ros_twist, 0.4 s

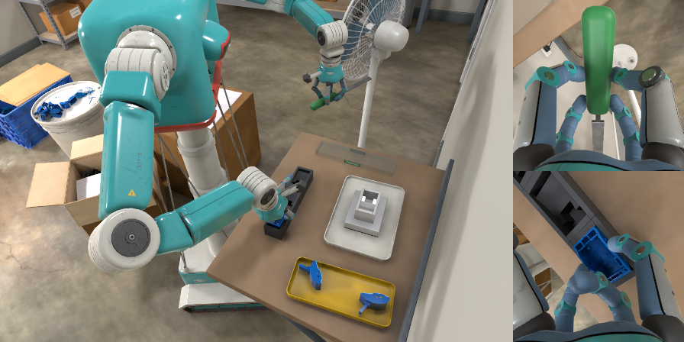R 260 -315 58, 18 34 -92, -42 -82 -39, 72, tips 0 -102 102, 22 0 126, 0 -17 79, -23 0 126. L 450 94 123, 0 0 -100, -96 26 -1, 33, tips 0 23 122, 24 0 122, 0 -24 122, -23 0 122. Base. Camera 277 -872 813, -7 69 -72, 99 0 -10

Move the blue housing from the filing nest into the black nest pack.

right_twist: {linear: {x: 0.001, y: -0.003, z: -0.005}, angular: {x: 0.05, y: -0.04, z: 0.00}}
right_gripper: {position: 0.072}
right_thumb: {thumb_x: 0.000, thumb_y: 0.000, thumb_z: 0.000}
right_index: {index_x: 0.000, index_y: 0.000, index_z: 0.000}
right_middle: {middle_x: 0.000, middle_y: 0.000, middle_z: 0.000}
right_ring: {ring_x: 0.000, ring_y: 0.000, ring_z: 0.000}
left_twist: {linear: {x: 0.000, y: 0.000, z: 0.000}, angular: {x: 0.00, y: 0.00, z: 0.00}}
left_gripper: {position: 0.018}
left_thumb: {thumb_x: 0.000, thumb_y: 0.000, thumb_z: 0.000}
left_index: {index_x: 0.000, index_y: 0.000, index_z: 0.000}
left_middle: {middle_x: 0.002, middle_y: 0.000, middle_z: 0.000}
left_ring: {ring_x: 0.000, ring_y: 0.000, ring_z: 0.000}
cmd_vel: {linear: {x: 0.000, y: 0.000}, angular: {z: 0.000}}
